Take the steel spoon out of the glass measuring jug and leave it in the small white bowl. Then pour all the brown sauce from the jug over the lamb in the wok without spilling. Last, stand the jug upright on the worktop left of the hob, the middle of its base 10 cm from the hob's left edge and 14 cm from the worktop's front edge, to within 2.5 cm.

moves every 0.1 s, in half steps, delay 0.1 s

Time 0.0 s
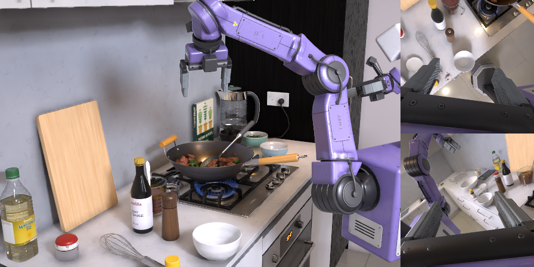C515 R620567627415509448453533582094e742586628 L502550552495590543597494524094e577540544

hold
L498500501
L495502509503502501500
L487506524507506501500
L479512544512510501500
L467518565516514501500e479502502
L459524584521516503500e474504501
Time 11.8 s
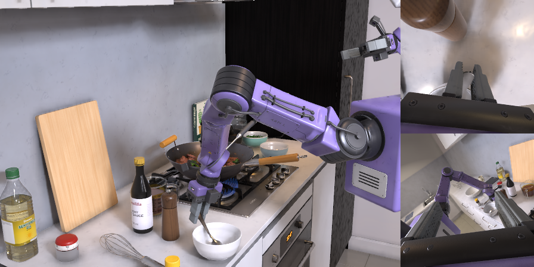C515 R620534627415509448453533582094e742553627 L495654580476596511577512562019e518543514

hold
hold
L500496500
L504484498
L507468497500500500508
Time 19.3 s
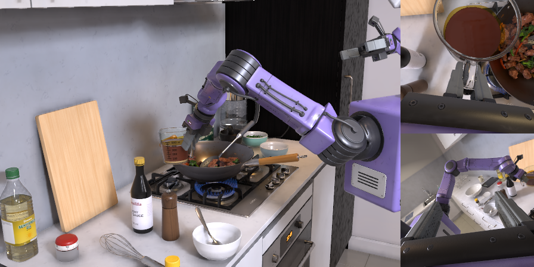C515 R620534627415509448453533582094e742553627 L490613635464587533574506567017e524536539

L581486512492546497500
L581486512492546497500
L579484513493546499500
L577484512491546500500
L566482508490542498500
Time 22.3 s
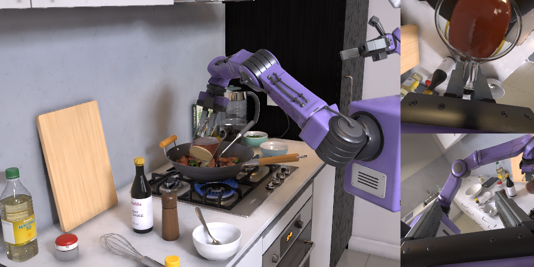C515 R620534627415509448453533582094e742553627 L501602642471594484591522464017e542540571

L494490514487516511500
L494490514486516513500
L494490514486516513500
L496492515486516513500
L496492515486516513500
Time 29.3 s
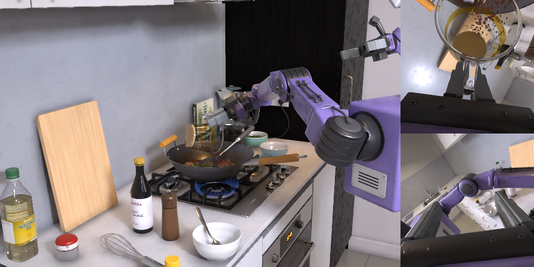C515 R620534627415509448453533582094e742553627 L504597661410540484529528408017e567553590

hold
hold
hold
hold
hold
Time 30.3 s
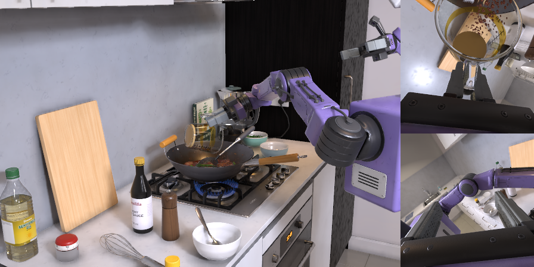C515 R620534627415509448453533582094e742553627 L504597661410540484529528408017e567553590

hold
hold
hold
hold
L500496496502498499500
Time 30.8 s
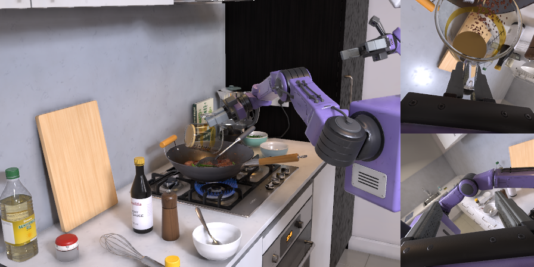C515 R620534627415509448453533582094e742553627 L504597661410540484529528408017e567553590

L497498490504494494500
L494498483509486487500
L490500476514480478500
L486500471520474473500
L484500468523472469500
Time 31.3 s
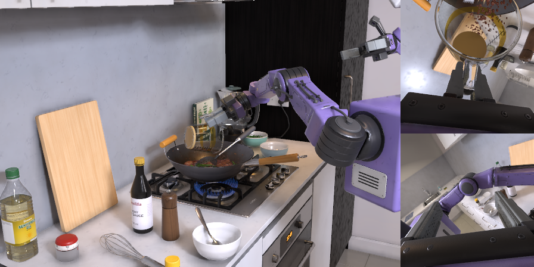C515 R620534627415509448453533582094e742553627 L504598659414547480536528411017e565552589

L484500468524470466500
L486500467524470466500
L489500468524470466500
L491500467525470468500
L493500468525470470500
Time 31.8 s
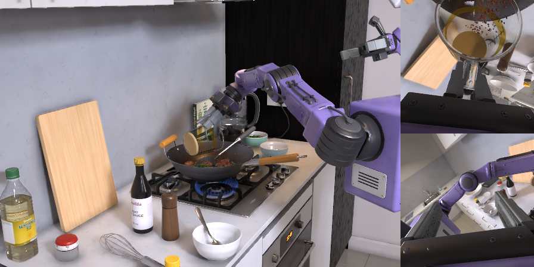C515 R620534627415509448453533582094e742553627 L500599652434570473561530426017e556550585

L498500468526470472500
L505498469529470473500
L509496469532470474500e458454456
L516498468532468474500e459452447
L518498469532468475500e456452441
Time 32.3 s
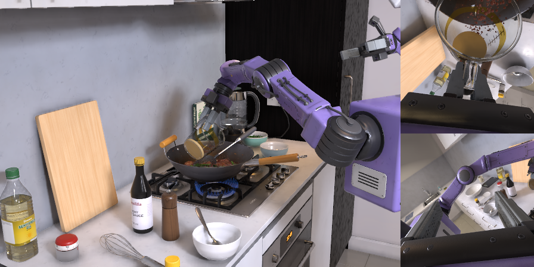C515 R620534627415509448453533582094e742553627 L500600647454586477579528446017e548544578

L520498468533468477500e453454436
L520498468534468479500e453454430
L521502465533466482500
L524504462532466484500
L526510458532464489500
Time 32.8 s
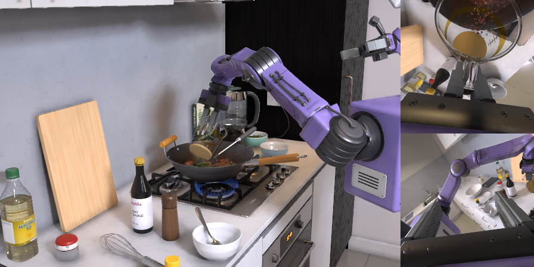C515 R620534627415509448453533582094e742553627 L503600641470595487591525468017e541537568

L527514456532462493500
L527518451532460498500
L528522448532458502500
L529524446530458503500
L530526443531458505500
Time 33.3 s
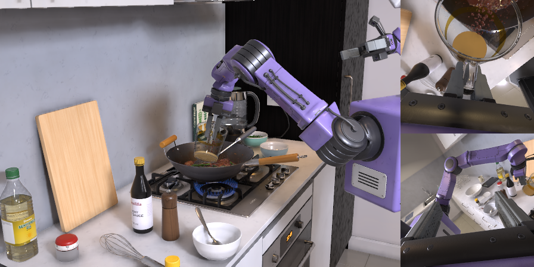C515 R620534627415509448453533582094e742553627 L508605632475597502597525500017e532530548

L530526443530458503500
L528528444531458505500e487486426
L528526444531458505500e492488433
L528528442529458506500e496488437
L528526442529456506500e497490439
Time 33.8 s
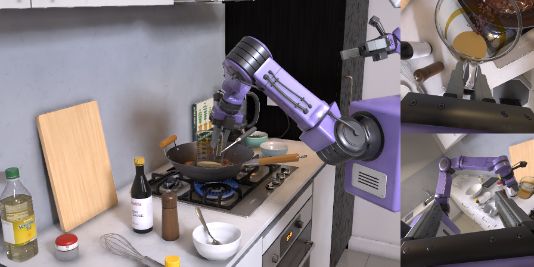C515 R620534627415509448453533582094e742553627 L512610622470595513592525529017e529528537

L528526442529456504500e497492444
L528526444531456505500e500494449
L528530444531458505500e500496453
L527540445531458505500e499500465
L525552446531458505500e495504480
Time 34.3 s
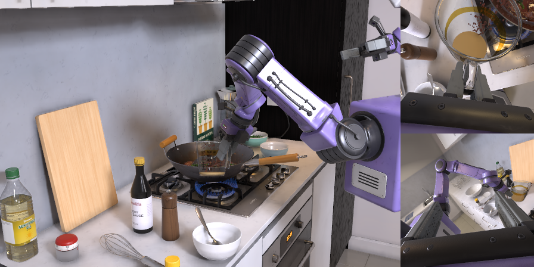C515 R620534627415509448453533582094e742553627 L517617610461589522577519561017e529527525

L524574448531458505500e489512501
L522592454529458506500e481524525
L521610456529460504500e472540547
L517618463527462505500e466552563
L515618471521470503500e465560570
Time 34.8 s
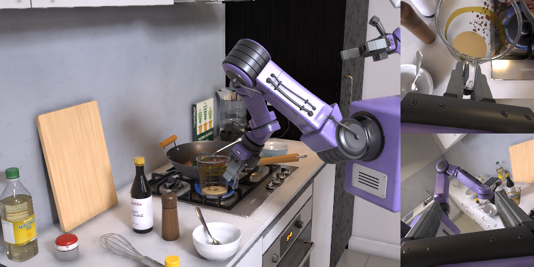C515 R620533627415509448453533582094e742553627 L521633601451583526557508582017e525532530

L511610481516480501500e471564572
L508594489e480558563
L504576494
L503552496
L502530499
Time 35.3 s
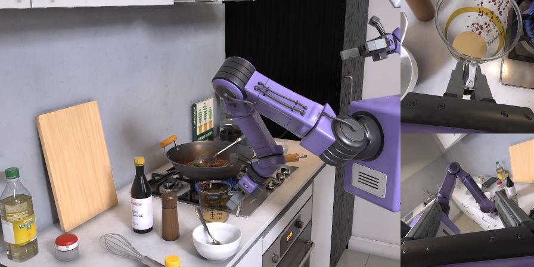C515 R620534627415509448453533582094e742553627 L522652598448581527547501588017e521541540

L502514499
L502504499502500504500
hold
L502498499
hold
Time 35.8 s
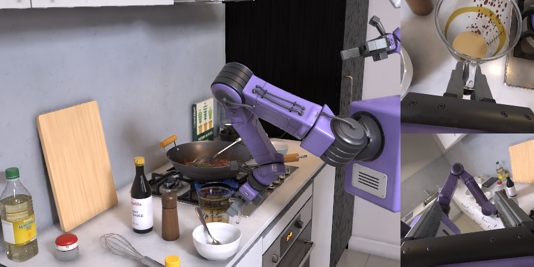C515 R620533627415509448453533582094e742553627 L522656598448581527547501588017e520544543

hold
hold
L500500500500500500531
hold
hold
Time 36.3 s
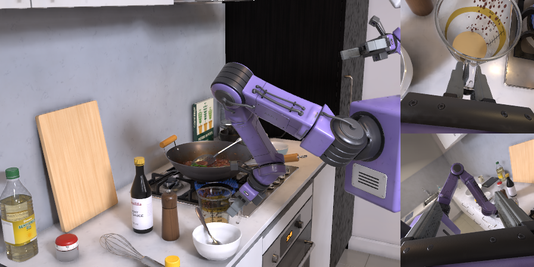C515 R620533627415509448453533582094e742553627 L522656598448581527547501588041e520544543

hold
L503496496
L506490495
L517474489
L529456486
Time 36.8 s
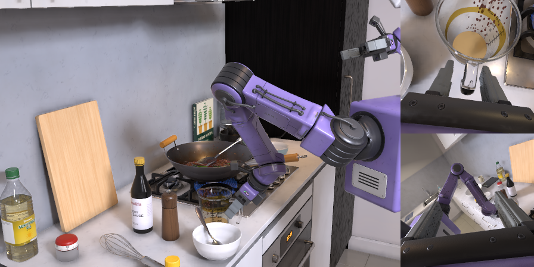C515 R620534627415509448453533582094e742553627 L523655598448581527547501588048e521544542

L538436482499500498500
L540420481
L532406484497500495540
L521396492496500491540e524442417
L509386500494500487540
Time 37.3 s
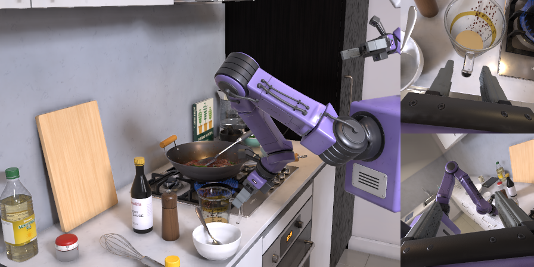C515 R620534627415509448453533582094e742553627 L529642595449582527547501588069e524534532

L497380508493500486510
L491374513492500484500
L486372518491500482500e514492409
L486382518492500484500e499514425
L488404512493500486500e487528446
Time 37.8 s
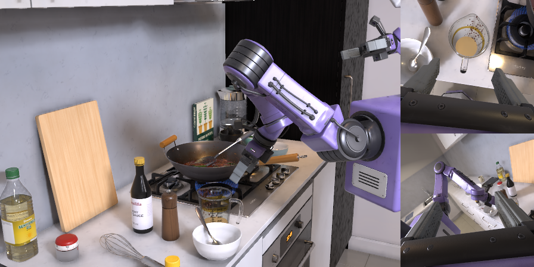C515 R620534627415509448453533582094e742553627 L528619596457587523547500588094e527529514

L491434509495500489500e484526468
L493462503
hold
hold
hold
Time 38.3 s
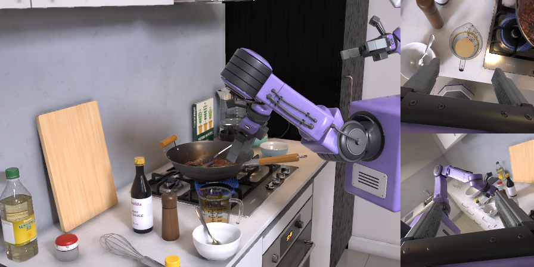C515 R620533626415509448453533582094e742553627 L527608598462590520547500588094e525532510

hold
hold
hold
hold
L498504501
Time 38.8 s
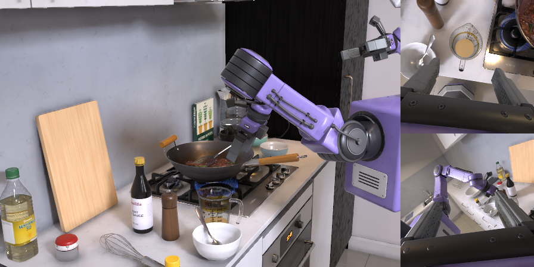C515 R620533627415509448453533582094e742553627 L527608598462590520547500588094e525533510

hold
hold
hold
hold
hold
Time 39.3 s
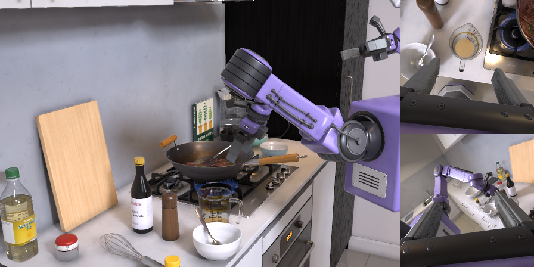C515 R620533627415509448453533582094e742553627 L527609598462590520547500588094e525533510

hold
hold
hold
hold
hold
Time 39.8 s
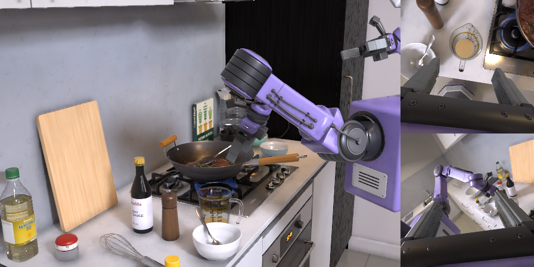C515 R620533627415509448453533582094e742553627 L527609598462590520547500588094e525533510

hold
hold
hold
hold
hold
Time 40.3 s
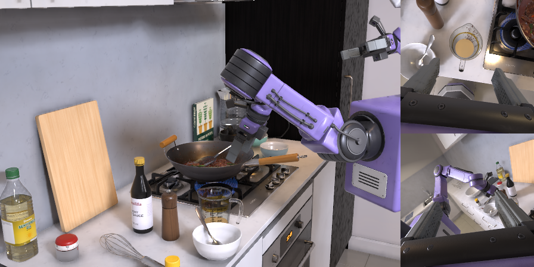C515 R620533627415509448453533582094e742553627 L527608598462590520547500588094e525533510

hold
hold
hold
hold
hold
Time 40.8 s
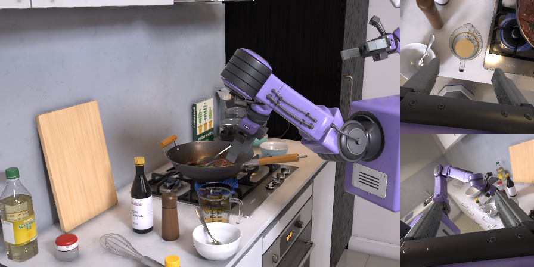C515 R620533627415509448453533582094e742553627 L527608598462590520547500588094e525533510

hold
hold
hold
hold
hold
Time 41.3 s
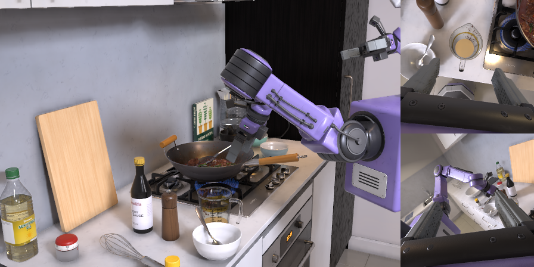C515 R620533627415509448453533582094e742553627 L527608598462590520547500588094e525533510

hold
hold
hold
hold
hold
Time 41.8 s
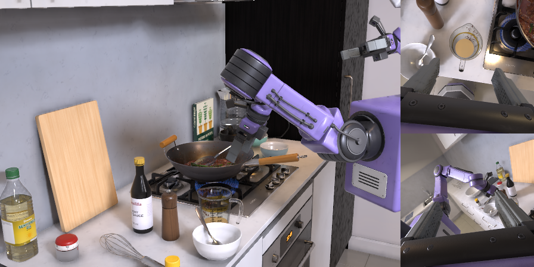C515 R620533627415509448453533582094e742553627 L527608598462590520547500588094e525533510

done
